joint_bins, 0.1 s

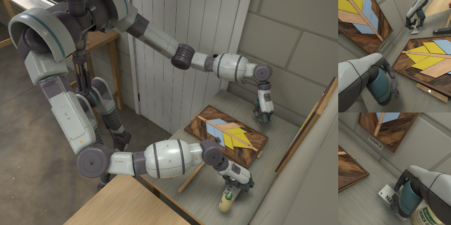R joints 52 24 -52 76 19 -56 41, 857 -109 884, 16 0 -99, 99 6 16, 3, tips 24 41 133, 27 75 136, 9 54 92. L joints 51 24 -16 60 55 -75 -47, 841 303 919, 0 0 -100, -68 73 0, 3, tips 24 -41 133, 27 -75 135, 9 -54 92. Torso joints 569. Base. Camera 804 -719 1897, -30 62 -73, 89 46 3

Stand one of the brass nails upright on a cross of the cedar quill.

128 128 128 128 128 128 128 4 128 129 128 128 126 128 128 128 128 128 128 128 128 128 128 128 7 128 128 128 128 128 128 128 128 128 128 128 128 128
